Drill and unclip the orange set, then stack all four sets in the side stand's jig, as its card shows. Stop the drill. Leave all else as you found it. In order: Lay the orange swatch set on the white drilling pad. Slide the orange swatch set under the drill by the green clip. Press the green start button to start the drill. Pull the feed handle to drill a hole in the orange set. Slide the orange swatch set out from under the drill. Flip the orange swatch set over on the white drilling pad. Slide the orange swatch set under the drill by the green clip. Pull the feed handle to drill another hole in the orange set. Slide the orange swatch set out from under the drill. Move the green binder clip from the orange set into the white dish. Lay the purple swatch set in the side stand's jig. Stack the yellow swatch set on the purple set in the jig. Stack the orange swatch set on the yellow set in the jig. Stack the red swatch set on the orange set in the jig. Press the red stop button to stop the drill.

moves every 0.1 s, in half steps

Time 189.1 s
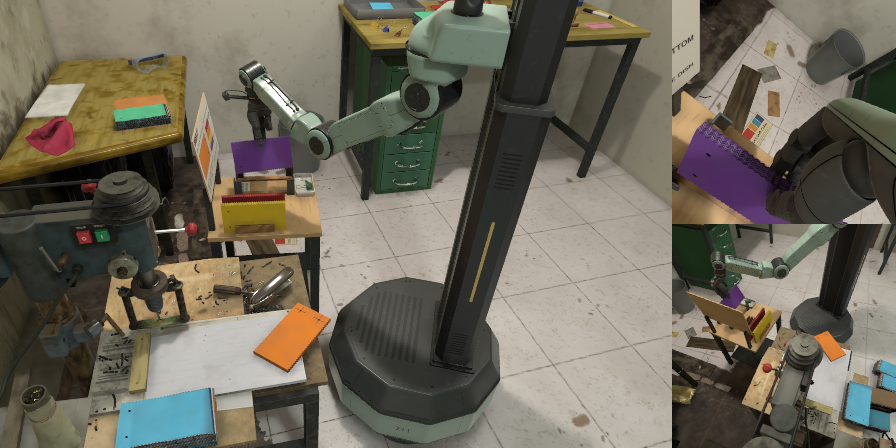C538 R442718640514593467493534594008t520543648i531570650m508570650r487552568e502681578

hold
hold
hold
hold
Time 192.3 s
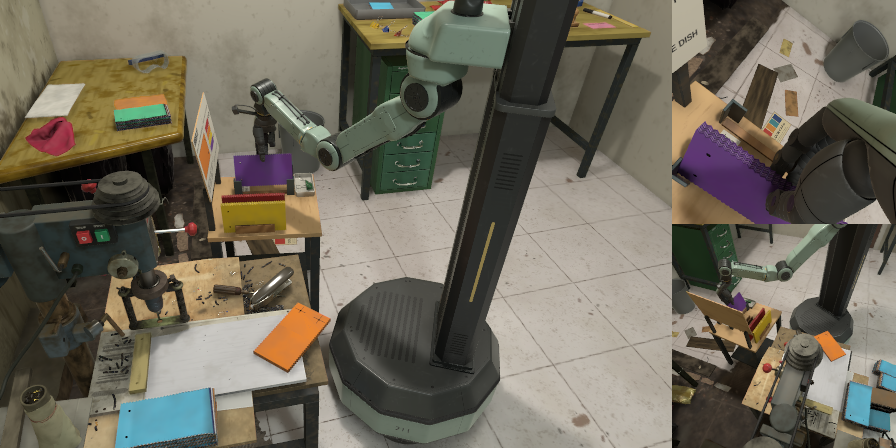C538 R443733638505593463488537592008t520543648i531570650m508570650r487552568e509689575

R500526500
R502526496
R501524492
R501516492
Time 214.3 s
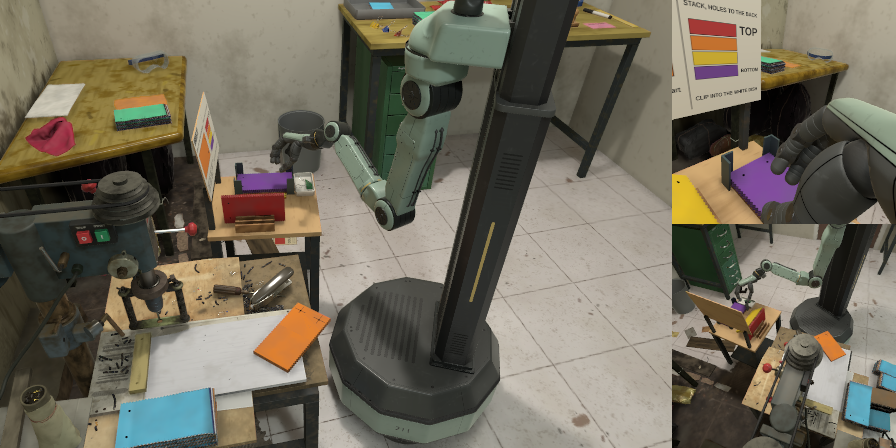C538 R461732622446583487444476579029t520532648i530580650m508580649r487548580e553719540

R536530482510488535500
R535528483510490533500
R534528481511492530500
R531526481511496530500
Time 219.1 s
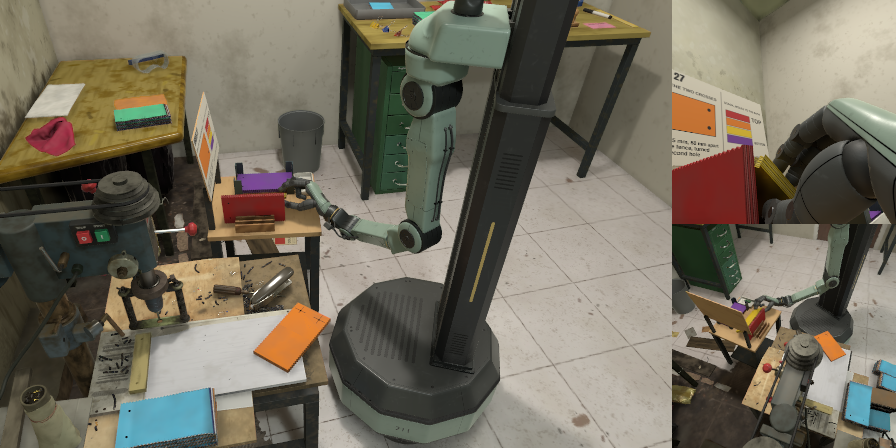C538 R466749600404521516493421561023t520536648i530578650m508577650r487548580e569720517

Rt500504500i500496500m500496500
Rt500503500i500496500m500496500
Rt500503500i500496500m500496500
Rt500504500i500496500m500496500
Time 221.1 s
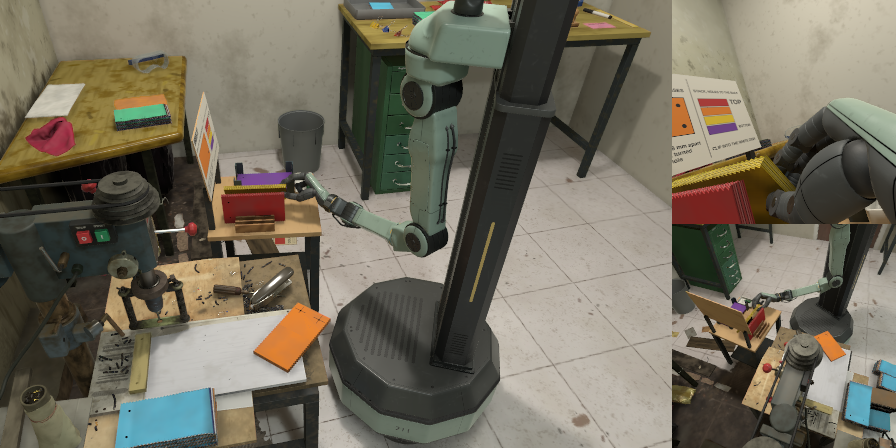C538 R465745603405529506489447584007t519543648i530569649m507570650r487550568e572719513

R500492513476502498500m500488494r500501499
R500494513478500497500
R498496514479500496500
R497496512479500496500
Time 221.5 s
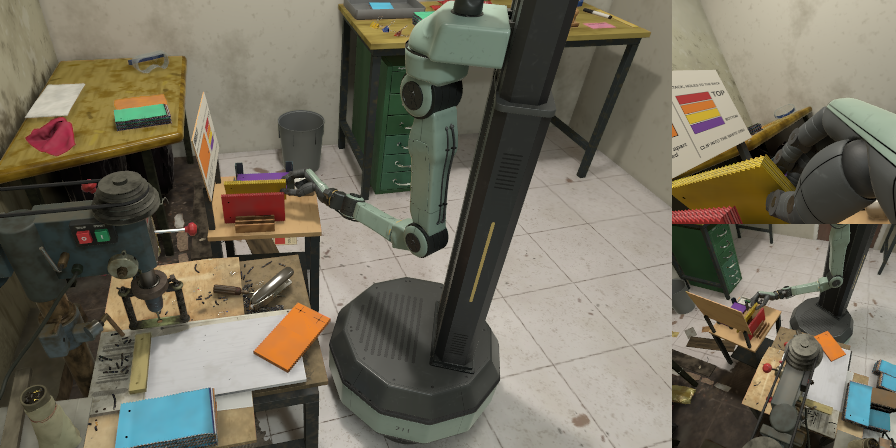C538 R465744606405532502489462592007t520543648i530569649m508569649r487551567e572719512

R499496511480500498500
R499496511480500498500
R497498512479500496500
R498498514478500497500
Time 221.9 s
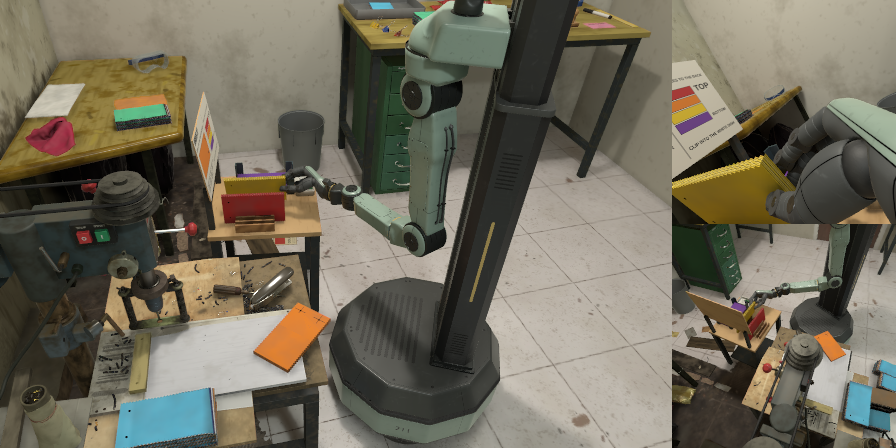C538 R464744609406533497488477597007t520543648i530570649m508569649r487551567e571719513

R498500514478500497500
R498500514478500497500
R498502514478500497500
R498504514479500496500
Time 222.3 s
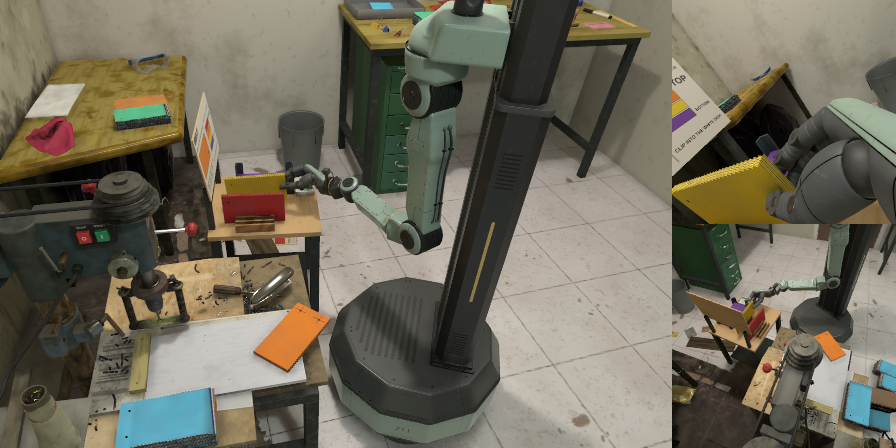C538 R464744612406534491488494599007t520543648i530570649m508569649r487551567e569720515

R499502511485500497500
R499500506492502499500
R501500502
R500500500498500501500
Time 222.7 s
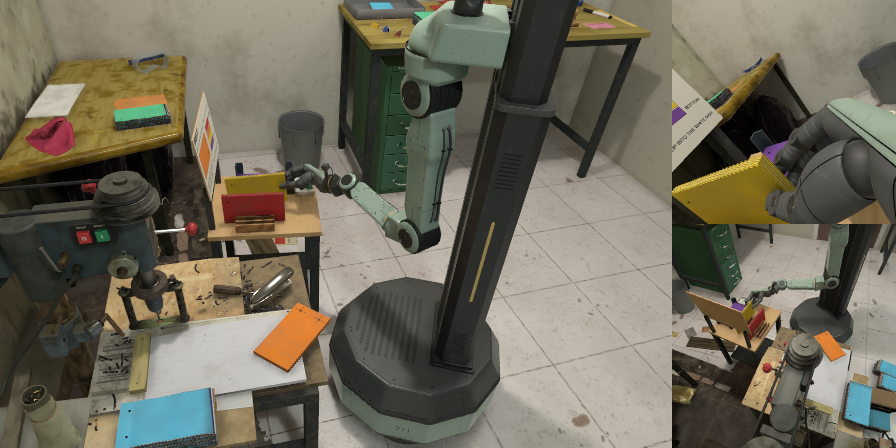C538 R464745613407534489489500599007t520543648i530570649m508569649r487551567e568720517

hold
hold
hold
hold
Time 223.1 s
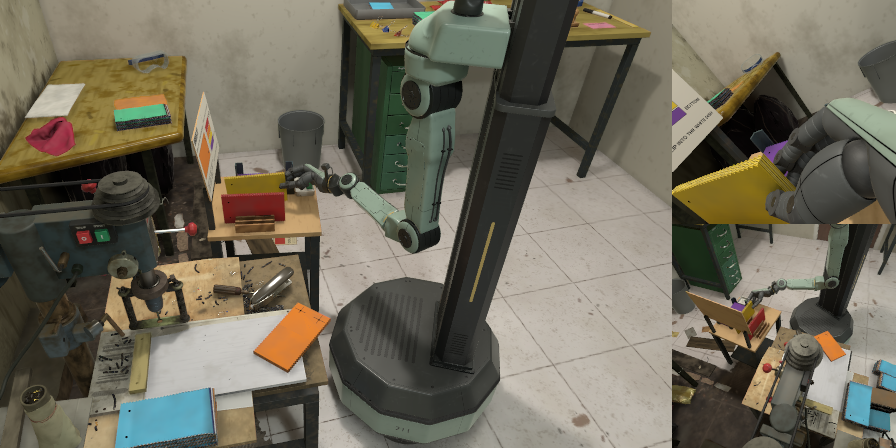C538 R464745613407534489488500599007t520543648i530570649m508569649r487551567e568720517

hold
hold
hold
hold
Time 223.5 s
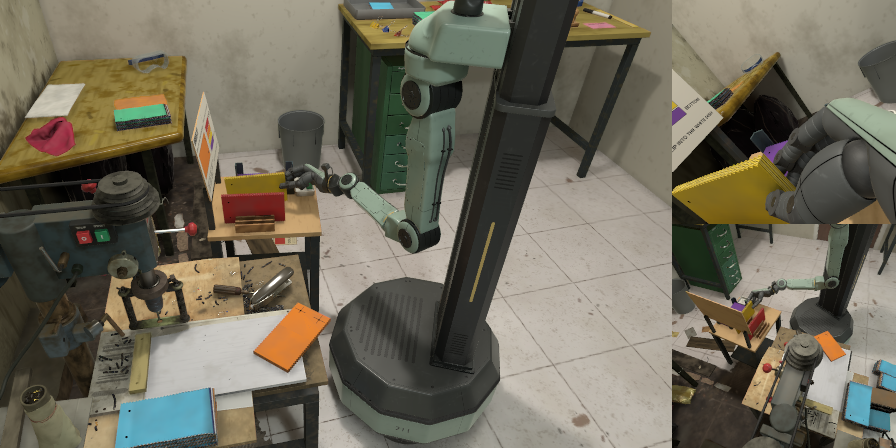C538 R464745613407534489488500599007t520543648i530570649m508569649r487551567e568720517

hold
hold
hold
hold
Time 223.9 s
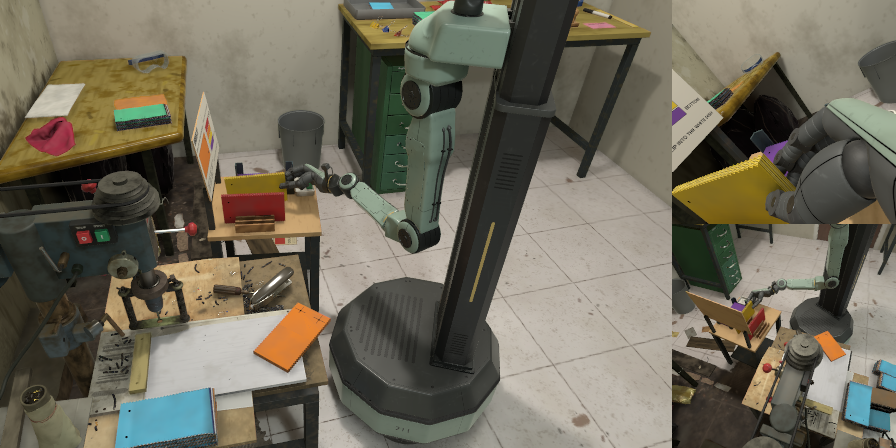C538 R464745613407534489488500599007t520543648i530570649m508569649r487551567e568720517

hold
hold
hold
R500510500501500504500
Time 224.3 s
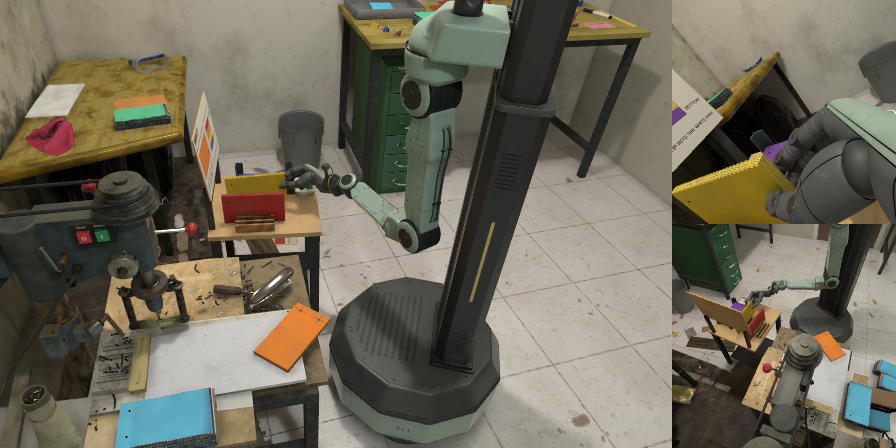C538 R464745613407534489488500599007t520543648i530570649m508569649r487551567e568720517

R502520499499500508500
R502524499499500508500
R500520500499500508500
R500512500
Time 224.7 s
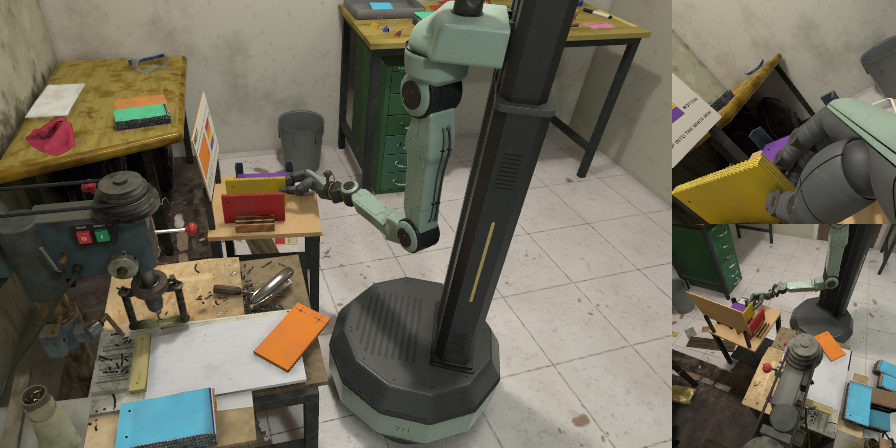C538 R464750613405528489488500599007t520543648i530570649m508569649r487551567e568720517

hold
hold
hold
hold
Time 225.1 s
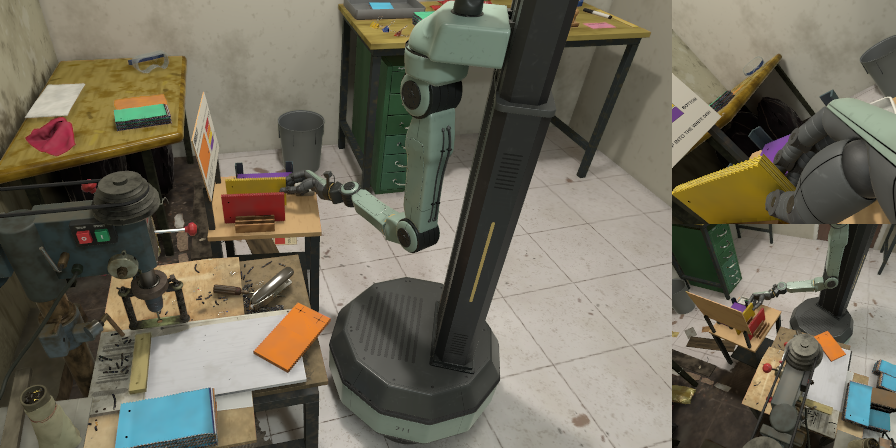C538 R464750613405528489488500599007t520543648i530570649m508569649r487551567e568720518

hold
hold
hold
hold
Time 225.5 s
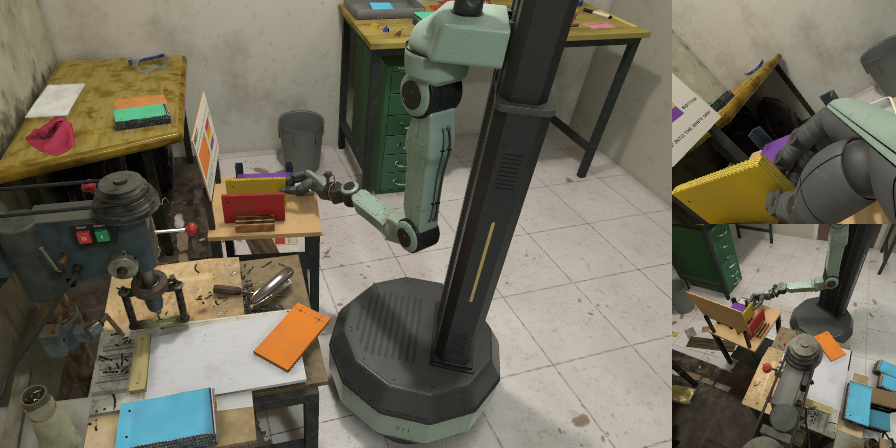C538 R464750613405528489488500599007t520543648i530570649m508569649r487551567e568720518

hold
Rt501512496i499494498m499494497
Rt499500500i500499500m500499500
Rt500499500i500501500m500501500
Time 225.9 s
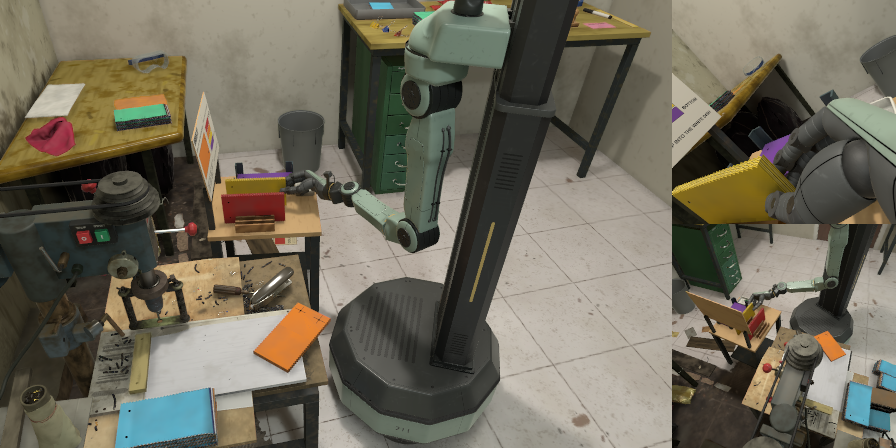C538 R464750613405528489488500599010t520541648i530570650m508570649r487551567e568720518

hold
Rt500501500i500501500m500501500
Rt500500499i500501500m500501500
Rt500497500i500504500m500504500
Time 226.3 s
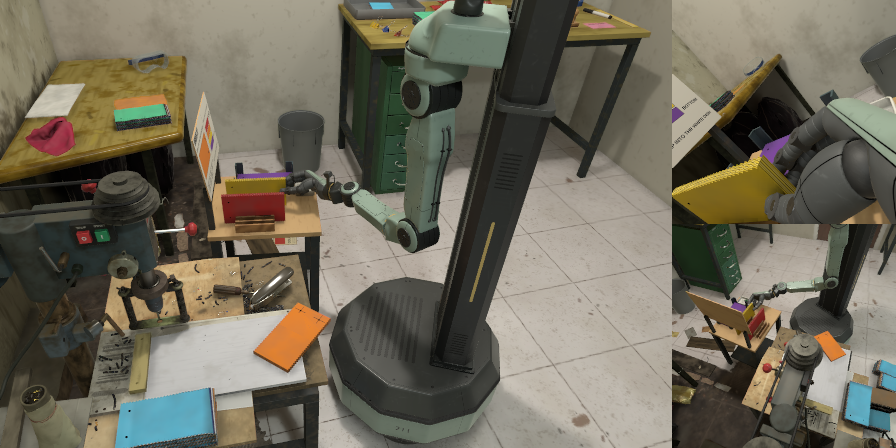C538 R464750613405528489488500599013t519540648i530572650m508572649r487551567e568720518

hold
Ri500502500r500499501
Ri500501500m500502500r500498506
R506492501501500494500t500499500r500497508
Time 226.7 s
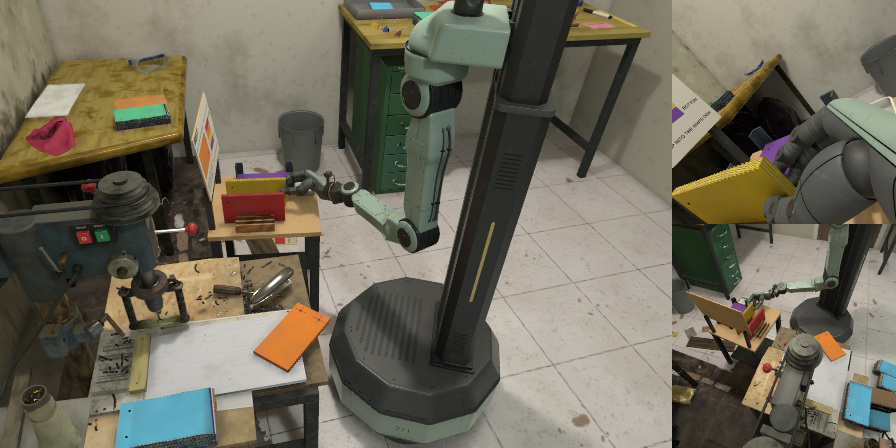C538 R464749613405529489488500599019t519537648i530575650m508576649r487550571e568720518

R517480502502498486500r500498508
R525468503502498480500i500501500r500500506
R528464503504500479500r500500504
R524458504504498476500t500499500
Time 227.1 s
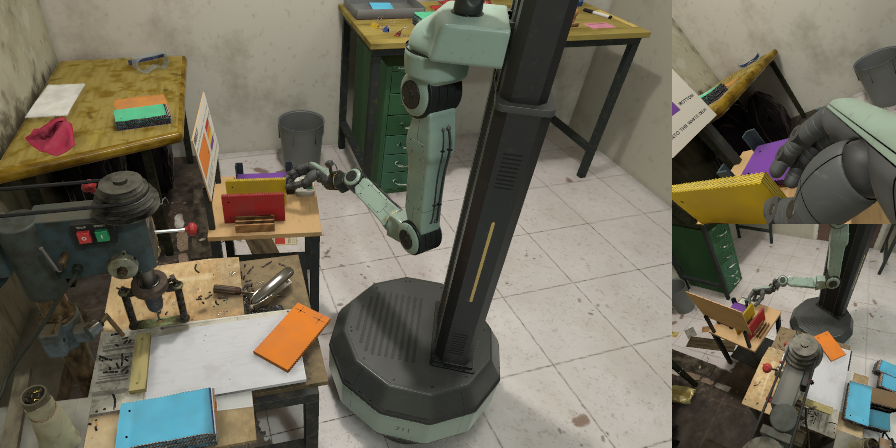C538 R470743613410543489488500599020t519537648i530576650m508576649r487548579e569720515

R515448506504496469500
R507440509504494464500
R488442504505492461500
R468446497505494461500
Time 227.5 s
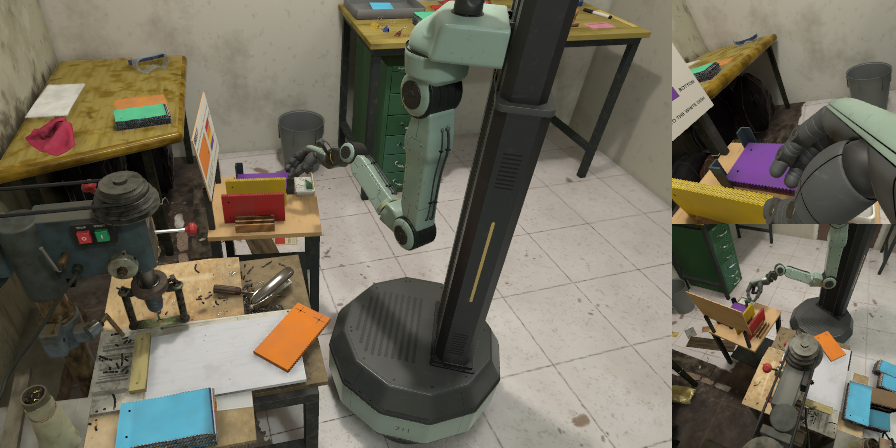C538 R470732614426566487484501599021t519536648i530576650m508576649r487548579e566720520

R457448493506496459500
R447456488505496458500
R434462481505498458500
R426466477507502457500
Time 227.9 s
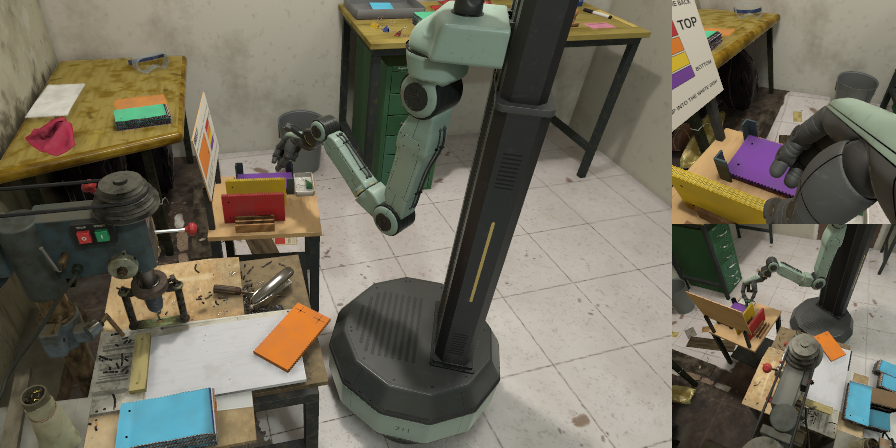C538 R458723611451586489484503599021t519536648i530576650m508576649r487548579e552719536

R423468474507504457500
R428472473505504461500
R446480479504502469500
R467488487502502480500
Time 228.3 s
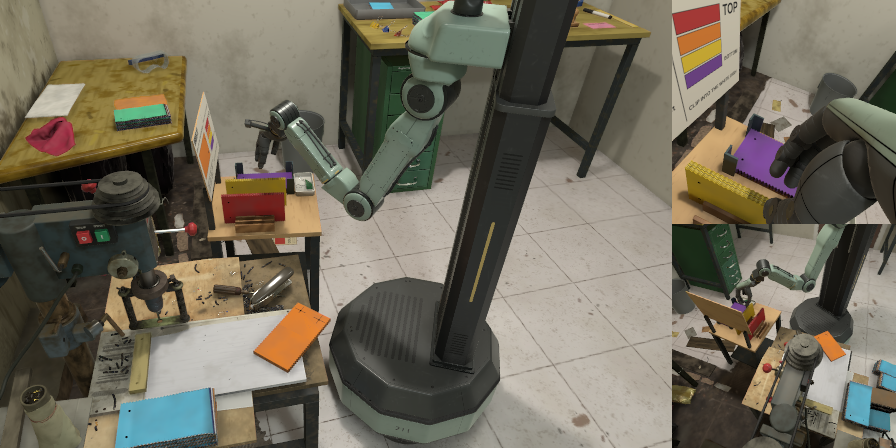C538 R445718607475597493488504599021t519536648i530576650m508576649r487548579e530713545

R488494494
R497498500
R500500500
hold
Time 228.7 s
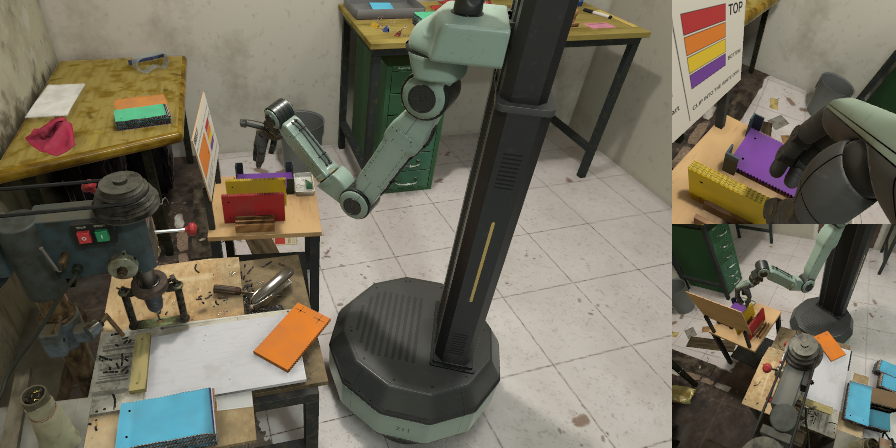C538 R445718606476597494488504599021t519536648i530576650m508576649r487548579e527712546

hold
hold
hold
hold
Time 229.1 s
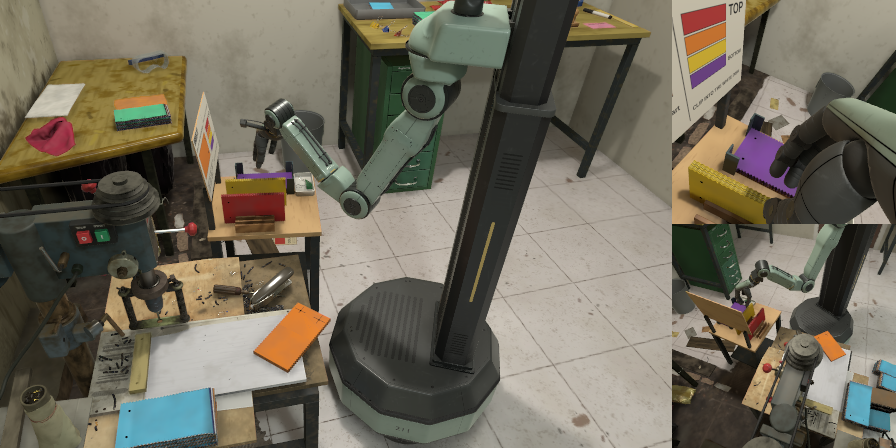C538 R445718606476597494488504599021t519536648i530576650m508576649r487548579e527712545

hold
hold
hold
hold
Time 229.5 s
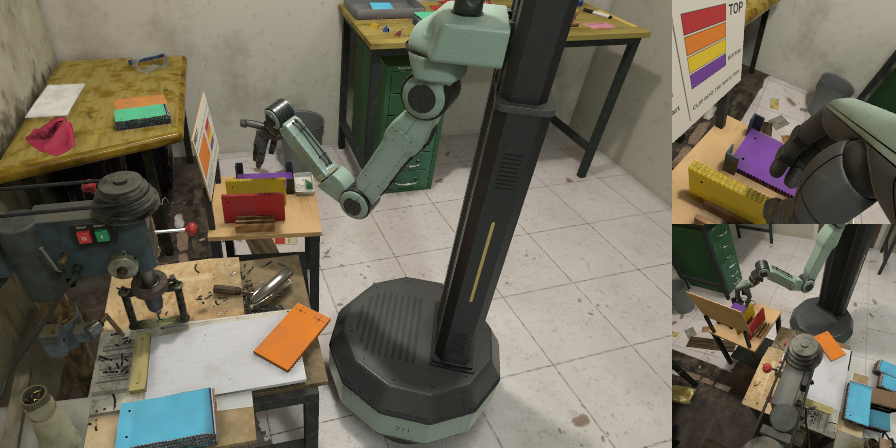C538 R445718606476597494488504599021t519536648i530576650m508576649r487548579e527712545

hold
hold
R491522505504500489500t500497500i500503500m500503500
R480546510507500479500
